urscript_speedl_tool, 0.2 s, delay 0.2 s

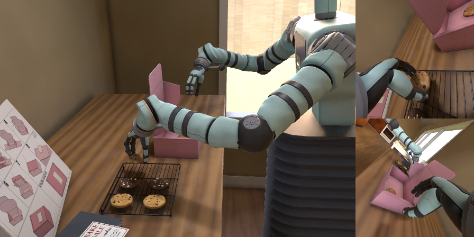R 50 433 1379, -19 93 -32, -47 -37 -80, 40, tips 13 13 105, 18 65 106, 3 66 105. L -139 511 993, -1 100 0, 67 0 -75, 53, tips 13 -7 105, 17 -73 106, 3 -72 105. Base. Camera 1378, -1 37 93, 100 3 0

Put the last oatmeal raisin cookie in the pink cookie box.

speedl(in_tool([0.000, 0.000, 0.000, 0.00, 0.00, 0.00]), a=5) # right
rq_move(128) # right
set_thumb([0.000, 0.000, 0.000]) # right
set_index([0.000, 0.000, 0.000]) # right
set_middle([0.000, 0.000, 0.000]) # right
speedl(in_tool([0.225, 0.135, -0.053, 0.02, 0.01, 0.06]), a=5) # left
rq_move(135) # left
set_thumb([0.000, 0.000, 0.000]) # left
set_index([0.000, 0.000, 0.000]) # left
set_middle([0.000, 0.000, 0.000]) # left
set_base([0.000, 0.000, 0.00])
